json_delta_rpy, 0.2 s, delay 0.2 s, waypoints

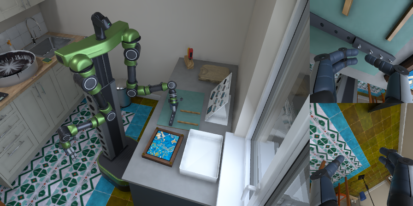R 43 -495 76, 32 -13 -94, 95 0 32, 84, tips 0 -51 146, 12 50 147, -12 50 147. L 378 339 76, 0 -1 -100, 71 -71 1, 14, tips 0 16 130, 12 -15 131, -12 -15 131. Base. Camera 1147 -840 1443, -47 57 -67, 79 61 -3

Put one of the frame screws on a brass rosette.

{"right": {"position": {"x": 0.4, "y": -0.2, "z": -0.1}, "rotation": {"roll": 0.1, "pitch": 0.2, "yaw": 0.3}, "thumb": {"thumb_x": 0.0, "thumb_y": 0.3, "thumb_z": 0.2}, "index": {"index_x": 0.0, "index_y": 0.3, "index_z": 0.0}, "middle": {"middle_x": 0.0, "middle_y": -0.2, "middle_z": -0.3}}, "left": {"position": {"x": -1.4, "y": 5.7, "z": 0.5}, "rotation": {"roll": 0.4, "pitch": 0.3, "yaw": -0.1}, "thumb": {"thumb_x": 0.0, "thumb_y": -0.1, "thumb_z": 0.3}, "index": {"index_x": 0.0, "index_y": -0.3, "index_z": -0.8}, "middle": {"middle_x": 0.0, "middle_y": 0.7, "middle_z": -0.4}}, "base": {"forward": 0.1, "left": -0.2, "turn_left": 0.0}}
